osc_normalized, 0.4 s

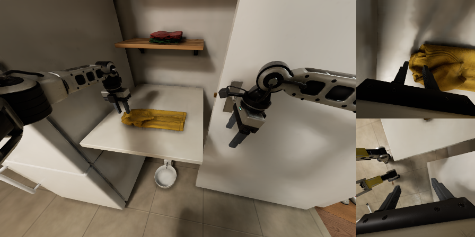R 413 -176 955, 3 17 -99, 99 -16 0, 80. L 609 298 899, 0 -4 -100, -11 -99 4, 37. Base. Camera 125 3 1265, 76 2 -65, 3 -100 0

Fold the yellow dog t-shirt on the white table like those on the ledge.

[0.000, 0.000, 0.000, 0.000, 0.000, 0.000, -0.45, -0.031, -0.042, 0.302, 0.065, -0.015, 0.001, 0.33, 0.000, 0.000, 0.000]
